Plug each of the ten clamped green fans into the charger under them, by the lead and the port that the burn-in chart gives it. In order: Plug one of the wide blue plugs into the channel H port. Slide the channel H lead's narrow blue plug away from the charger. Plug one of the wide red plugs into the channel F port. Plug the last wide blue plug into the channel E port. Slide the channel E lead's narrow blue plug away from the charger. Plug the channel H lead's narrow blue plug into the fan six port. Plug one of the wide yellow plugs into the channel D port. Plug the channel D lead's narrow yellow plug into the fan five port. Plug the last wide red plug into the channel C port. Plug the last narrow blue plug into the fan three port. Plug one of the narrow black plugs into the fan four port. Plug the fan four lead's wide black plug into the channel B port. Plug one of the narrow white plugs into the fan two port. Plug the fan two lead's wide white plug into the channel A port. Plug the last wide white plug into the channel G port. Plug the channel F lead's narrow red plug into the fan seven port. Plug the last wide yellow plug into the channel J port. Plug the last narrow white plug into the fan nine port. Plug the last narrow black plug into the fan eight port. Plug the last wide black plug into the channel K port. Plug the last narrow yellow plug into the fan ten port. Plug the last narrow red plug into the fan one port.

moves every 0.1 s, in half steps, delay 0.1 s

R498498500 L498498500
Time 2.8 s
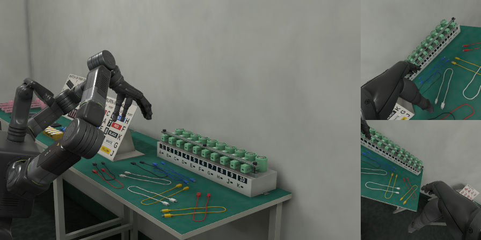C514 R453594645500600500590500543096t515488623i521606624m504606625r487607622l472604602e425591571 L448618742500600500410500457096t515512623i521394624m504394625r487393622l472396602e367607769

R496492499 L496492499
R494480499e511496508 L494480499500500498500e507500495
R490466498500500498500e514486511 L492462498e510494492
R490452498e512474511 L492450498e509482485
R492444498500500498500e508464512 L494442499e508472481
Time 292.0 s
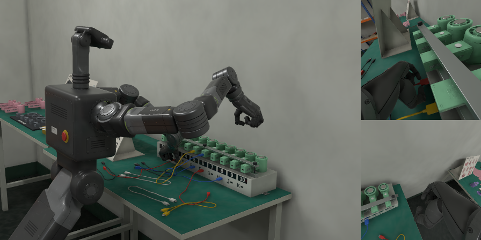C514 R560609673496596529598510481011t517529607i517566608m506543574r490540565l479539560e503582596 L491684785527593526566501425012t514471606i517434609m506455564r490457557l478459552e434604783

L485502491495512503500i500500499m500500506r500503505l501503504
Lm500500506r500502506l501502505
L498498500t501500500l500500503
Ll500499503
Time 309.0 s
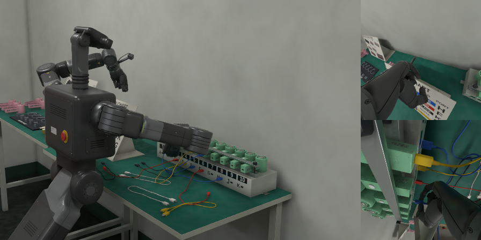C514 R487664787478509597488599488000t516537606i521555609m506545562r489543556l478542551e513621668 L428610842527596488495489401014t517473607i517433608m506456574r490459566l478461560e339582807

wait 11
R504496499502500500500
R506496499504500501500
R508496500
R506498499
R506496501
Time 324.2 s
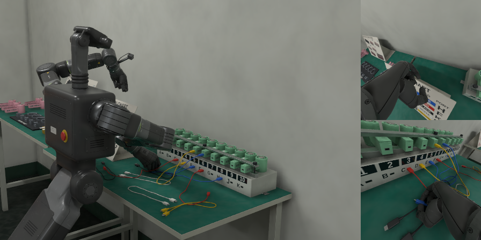C514 R465690777515591538593500463000t517536606i519556608m506545565r490542558l478541552e479631707 L428610842527596488495489401014t517473607i517433608m506456574r490459566l478461560e339582807

Rt500493501i499508500l500500503
Ri500503500m500499504l501500502
Rt499500500l500500502
Rt500501500
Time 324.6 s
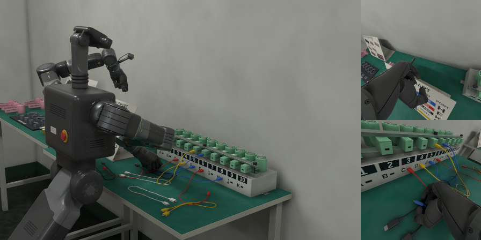C514 R465690777515591538593500463012t518528606i518566607m506544573r490540565l478539557e479631707 L428610842527596488495489401014t517473607i517433608m506456574r490459566l478461560e339582807

Rl500500502
hold
hold
R501492496
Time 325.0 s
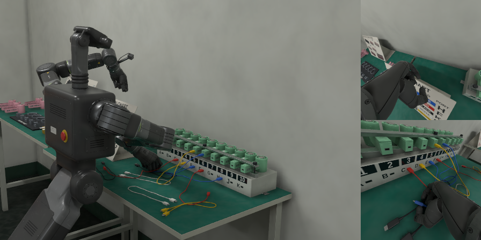C514 R465690777515591538593500463011t517529606i518566607m506543574r490541566l478539560e479631707 L428610842527596488495489401014t517473607i517433608m506456574r490459566l478461560e339582807

R499482494
R496468487498500502500
R493458482493500503500
R492456478489500504500
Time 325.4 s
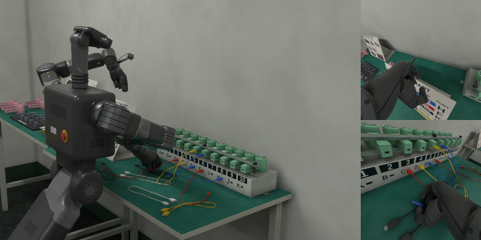C514 R465688777514591538593500463011t517529606i518566607m506543574r490541566l478539560e480630707 L428610842527596488495489401014t517473607i517433608m506456574r490459566l478461560e339582807

R494462480489500504500
R496478487
hold
hold
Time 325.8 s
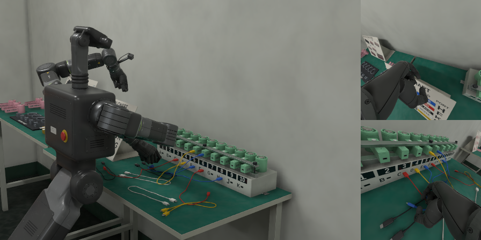C514 R463681773512594532593500463011t517529606i518566607m506543574r490541566l478539560e482627707 L428610842527596488495489401014t517473607i517433608m506456574r490459566l478461560e339582807

hold
R498498498
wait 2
R515488505500488500500
R534478513500474500500
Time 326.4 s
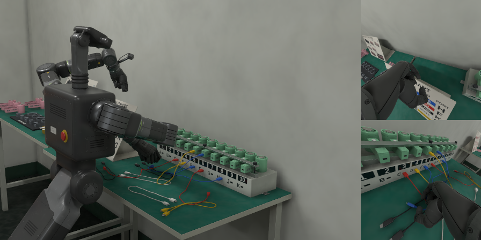C514 R463681773512594532593500464011t517529606i518566607m506543574r490541566l478539560e482627707 L428610842527596488495489401014t517473607i517433608m506456574r490459566l478461560e339582807

R560466524500456500500
R571462530500444500500e569454461
R568462530500448500500
R549470522502460500500
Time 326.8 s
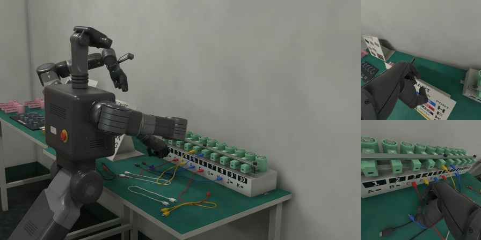C514 R474675778502594533600500493011t517529606i518566607m506543574r490541566l478539560e492620702 L428609842527596488495489401014t517473607i517433608m506456574r490459566l478461560e339582807

R526480511502478500500
hold
hold
hold
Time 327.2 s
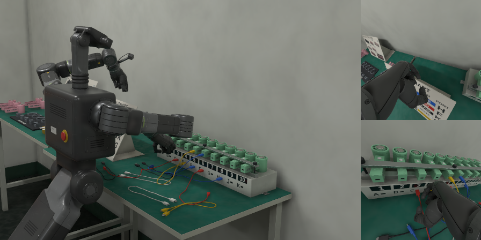C514 R479672781498594534600500507011t517529606i518566607m506543574r490541566l478539560e498615698 L428610842527596488495489401014t517473607i517433608m506456574r490459566l478461560e339582807

hold
hold
R506478491 L511500476500490498500t500499500
R512454482 L522502451502478498500t501497499i501504499m500500499r500500499
R523424466500502500500 L538506420505462497500t500498500i500502500m499500500r500501500
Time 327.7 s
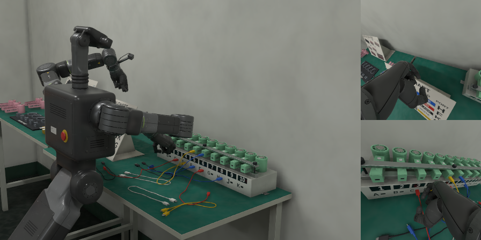C514 R479671781498594534600500506011t517529606i518566607m506543574r490541566l478539560e498615698 L429610841528595489496489401014t517473607i517433608m506456574r490459566l478461560e339582807

R534414450500504502500 L550508402505452497500t501496498i501504498m500500499r500500499l501500499e567454511
R550414432500504502500 L556510391505446495500t500500501i500499500m500500501r500500501l501500500e592442510
R558430422497506504500 L556510389507444495500t500501500i500499500
R564442413 L555512388507444497500t500502501e632430493
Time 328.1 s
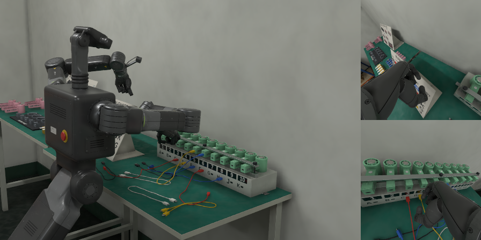C514 R485656772498594534600501504011t517529606i518566607m506543574r490541566l478539560e506607690 L438612825532595500525492403009t518470605i518436607m506457574r490460565l479461559e351574809

R564452411498506502500 L555514388507444497500e644414473
R565456407498506502500 L553522394507446497500e647406449
R565456407497508504500 L551536396507446497500e651422438
R565458407497506504500 L544558411504452499500e641468446
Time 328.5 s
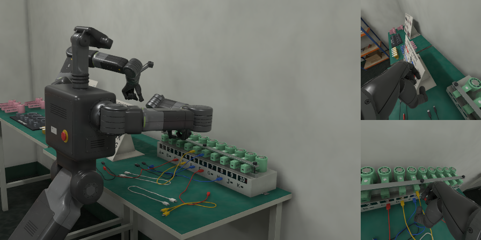C514 R498646756498594533600502501011t517529606i518566607m506543574r490541566l478539560e516601673 L449615804531594517558496419011t518472606i518434607m506456575r490460566l479461560e378558805

R567456407498506502500 L538576422504460499500
R567458409498506502500 L530594441502470500500
R564458411497506504500 L523604454502476500500
R565456409497506504500 L518610461502480500500
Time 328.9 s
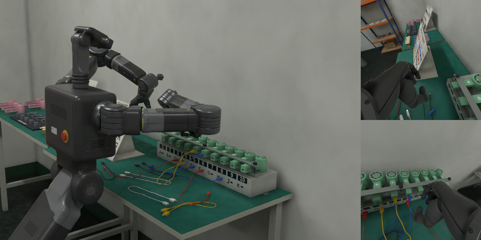C514 R511639737497595532600504496011t517529606i518566607m506543574r490541566l478539560e520597652 L456629789525592529578498438011t518472606i518434607m506456575r490460566l479461560e404557796

R565456409498506502500 L516612462502480498500
R565458409498508502500 L516610462502482498500
R565458409498508502500 L515608464502482498500
R564458411499506504500 L514604468502484500500
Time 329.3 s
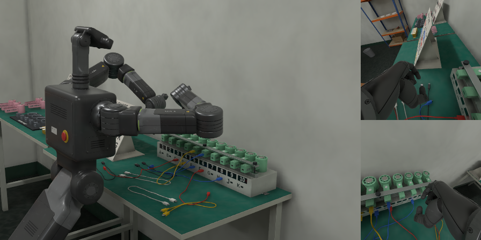C514 R524631720497595531600506492011t517529606i518566607m506543574r490541566l478539560e520593631 L460651782521592533586499449011t518472606i518434607m506456575r490460566l479461560e420570792

R565456409500506502500 L512600472500486500500
R565456409498506502500 L511590476500488500500
R565456409498506502500 L508580481500490498500
R564456411497506504500 L504562489
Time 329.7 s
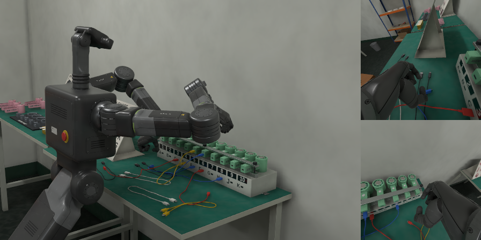C514 R537623702497595530599508488011t517529606i518566607m506543574r490541566l478539560e515592613 L463671776516592536591500458011t518472606i518434607m506456575r490460566l479461560e430585787

R565456409497508504500 L499544496
R564456411 L496522499500500500500
R562458414500506502500
R551464426500506502500
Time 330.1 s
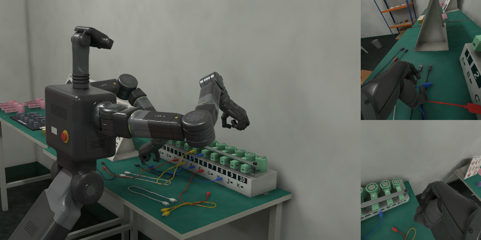C514 R551615685496596529598510483011t517529606i518566607m506543574r490541566l478539560e509592602 L464680775516591537592500460011t518472606i518434607m506456575r490460566l479461560e433592785

R537474446
R520484469
hold
hold
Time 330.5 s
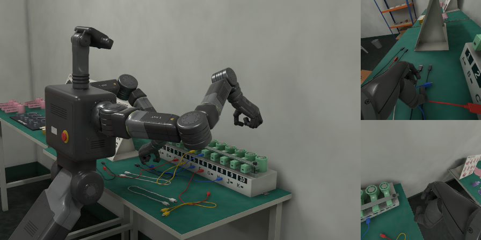C514 R559610673495595529598511481011t517529606i518566607m506543574r490541566l478539560e506591597 L464681775516591537592500460011t518472606i518434607m506456575r490460566l479461560e433593785

hold
hold
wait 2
R495496503 L498498502
L497500504
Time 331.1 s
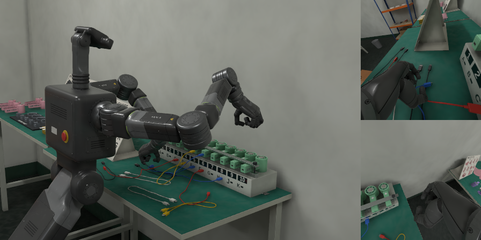C514 R559610673495596529598511481011t517529606i518566607m506543574r490541566l478539560e506591597 L464681775516591537592500460011t518472606i518434607m506456575r490460566l479461560e433592785

R495496503
hold
R496498501 L496498501
hold
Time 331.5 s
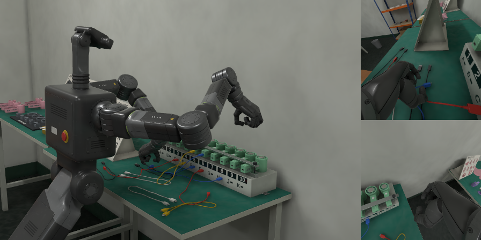C514 R559610673495596529598511481011t517529606i518566607m506543574r490541566l478539560e506591598 L464681775516591537592500460011t518472606i518434607m506456575r490460566l479461560e433593785

hold
L499504504493502503500
L501514506489504506500
L500524508480506508500e484532519
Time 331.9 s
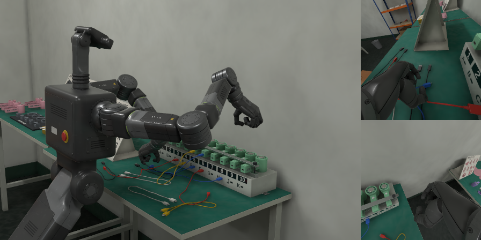C514 R559610673495596529598511481011t517529606i518566607m506543574r490541566l478539560e506591598 L464681776515593535592500460011t518472606i518434607m506456575r490460566l479461560e433593786

L500530510478506510500e479544524
L498530510482504509500e482540519
L499526506489504504500
L500516502
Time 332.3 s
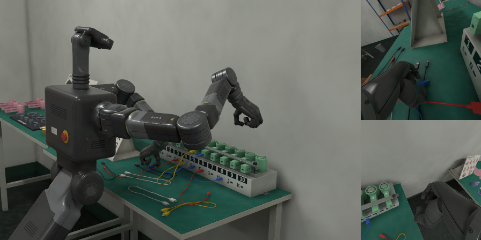C514 R559610674495596529598511481011t517529606i518566607m506543574r490541566l478539560e506592598 L464687777510597523590501457011t518472606i518434607m506456575r490460566l479461560e429599789

L498510500498500500500
hold
hold
L498500502
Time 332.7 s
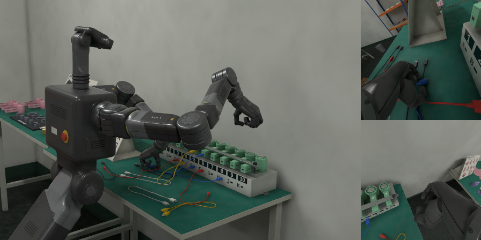C514 R559610673495596529598511481011t517529606i518566607m506543574r490541566l478539560e506592598 L464690777510597521590500456011t518472606i518434607m506456575r490460566l479461560e429601789

hold
hold
hold
Lt500497500i500502500
Lt500495500i500504501
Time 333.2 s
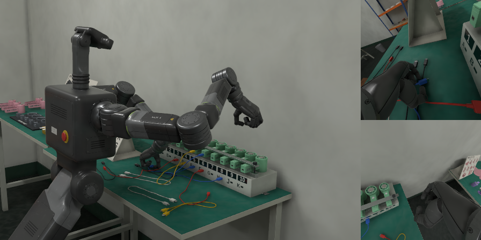C514 R559610673495596529598511481011t517529606i518566607m506543574r490541566l478539560e506592598 L464690777510597521590500456011t518472606i518434607m506456575r490460566l479461560e429601789

hold
Li501505500
Li501506500
Lt500499500
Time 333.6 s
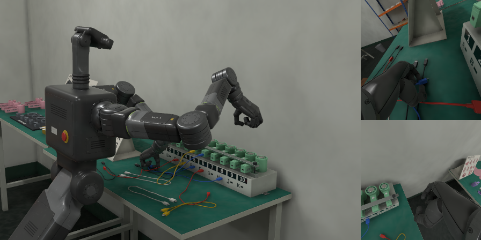C514 R559610673495596529598511481011t517529606i518566607m506543574r490541566l478539560e506592598 L464690777510597521590500456003t518467607i518440608m506456575r490460566l479461560e429601789

Lt500498500i500505500
Lt500497500i500505500
Lt500497500i501506500
Lt500499499i500503499m500500499r500500499
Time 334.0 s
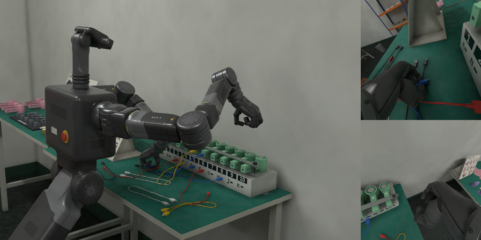C514 R559610673495596529598511481011t517529606i518566607m506543574r490541566l478539560e506592598 L464690777510597521590500456000t517465607i518444609m506457575r490460566l479461560e429601789

Lt500495497i501506496m500500497r500500498l500500498
Lt501492495i502508494r500500497
Lm500500497r500500497l501500497
Lt501492496m500500497r500500497
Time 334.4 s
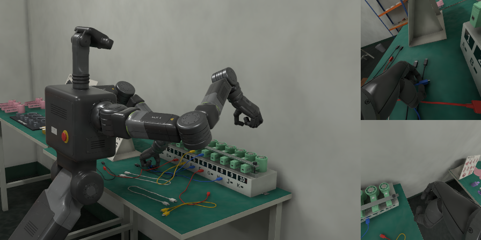C514 R559610673495596529598511481011t517529606i518566607m506543574r490541566l478539560e506592598 L464690777510597521590500456000t517465606i520446608m506456572r490460564l479461558e429601789

Lm500500497r500500497l501500497
Lm500500497r500500497
hold
Li499507496m500500497r500499497l500500498
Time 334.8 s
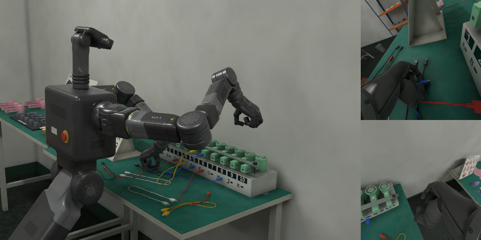C514 R559610673495596529598511481011t517529606i518566607m506543574r490541566l478539560e506592598 L464690777510597521590500456000t517465606i521446608m506456568r490460561l479461555e429601789

L498496500
L498492500m500500497r500499497l500499498
L498484500
L498476502m500499497r499499498l500499499
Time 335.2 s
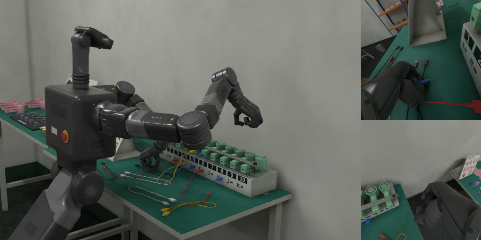C514 R559610673495596529598511481011t517529606i518566607m506543574r490541566l478539560e506592598 L464689777510597521590500456000t517465606i519446608m506456565r490459558l479460553e429601789

L498468502
L498460502
L498458500r500498499l500499499
L498460500
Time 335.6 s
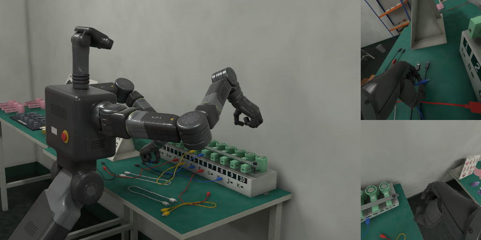C514 R559610673495596529598511481011t517529606i518566607m506543574r490541566l478539560e506592598 L464683777510597521590500456000t517465606i519446608m506455563r490458556l479459552e428598791

L498472500
hold
L498494502
hold
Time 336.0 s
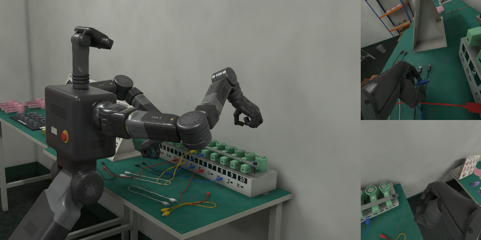C514 R559610673495596529598511481011t517529606i518566607m506543574r490541566l478539560e506592598 L464678777510597521590500456000t517465606i519446608m506455563r490457556l478459551e427594791

hold
L500486500495502493500t502488494i503511493m500500501r500500501
L506474501491502486500t502483490i503516489
L513468505481504472500i504516489
R496496501 L519472506473504460500t502482490m500500499r500500499
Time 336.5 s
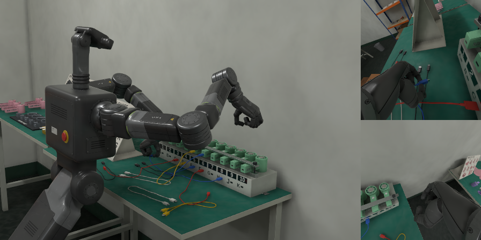C514 R559610673495596529598511481011t517529606i518566607m506543574r490541566l478539560e506592598 L465676777516597517589493456000t518465606i519446608m506455564r490457557l478459551e425592793

L521476506468504453500
L523480507466506453500
L523482507468506453500
L524484505469506451500
